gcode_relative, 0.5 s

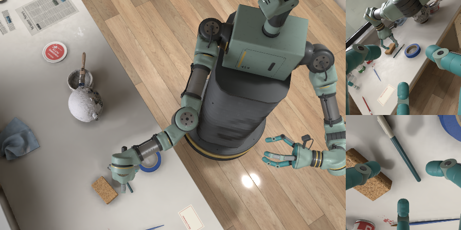R 636 -426 79, 7 -6 -100, 26 96 -4, 65, tips 0 -41 143, 35 20 143, -35 20 143. L 449 90 328, 3 -98 -19, -100 -3 0, 66, tips 0 41 147, 35 -20 146, -35 -20 146. Camera 830 -220 1493, -35 -5 -94, -24 97 4

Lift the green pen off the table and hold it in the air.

T1 G91 G1 X0.0 Y1.2 Z-0.6 A-0.1 B0.5 C0.4 S66.0
T2 G91 G1 X-1.0 Y0.0 Z1.2 A0.0 B0.0 C0.0 S65.7
